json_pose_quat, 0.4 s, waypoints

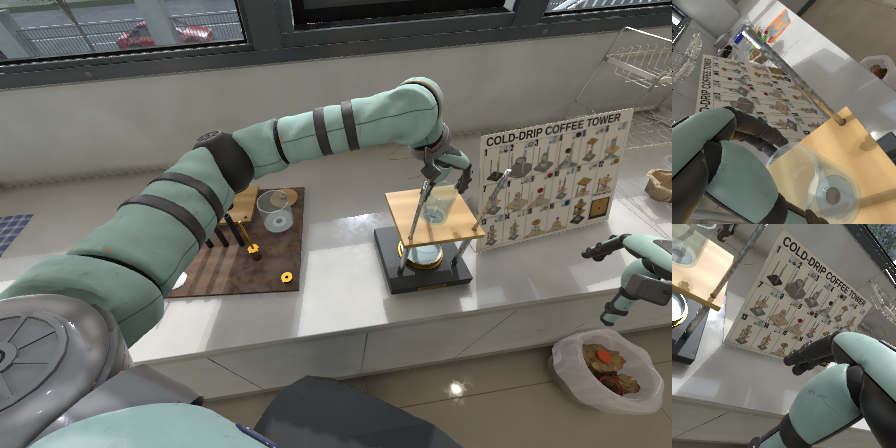R 398 -227 1053, 0 0 -100, 100 0 0, 81, tips 13 -10 103, 18 89 104, 3 90 105. L 543 -13 1023, -1 -1 -100, -63 77 0, 68, tips 13 1 105, 18 -80 106, 3 -80 105. Base. Head 22 45. Camera 123 30 1384, 58 27 -77, 37 -93 -4
{"right": {"position": [0.398, -0.227, 1.053], "rotation": [0.002, -0.708, -0.707, -0.001], "gripper": 0.081, "thumb": [0.013, -0.010, 0.103], "index": [0.018, 0.089, 0.104], "middle": [0.003, 0.090, 0.105]}, "left": {"position": [0.543, -0.013, 1.023], "rotation": [0.005, 0.337, -0.941, 0.001], "gripper": 0.068, "thumb": [0.013, 0.001, 0.105], "index": [0.018, -0.080, 0.106], "middle": [0.003, -0.080, 0.105]}, "base": [0.000, 0.000, 0.000], "head": [0.386, 0.781]}

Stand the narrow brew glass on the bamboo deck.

{"left": {"position": [0.542, -0.012, 1.035], "index": [0.017, -0.080, 0.106]}}
